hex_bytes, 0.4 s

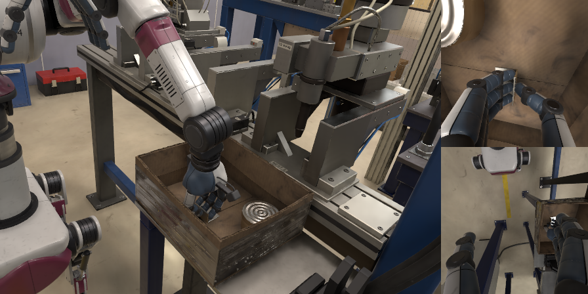R -261 160 589, 0 100 0, 75 0 66, 126, tips 0 -75 145, 23 74 147, 0 74 147, -23 74 147. L 18 517 611, 3 98 18, -74 14 -66, 0, tips 0 9 144, 23 -8 146, 0 -8 146, -23 -8 146. Camera 1349, 6 49 87, 99 -12 0

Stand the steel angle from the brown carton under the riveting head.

7FF8008008008008000008008008008008008008008008008008008007FD7F27D08496EC7E7E3F80089781080076B80980076C80980076D80B
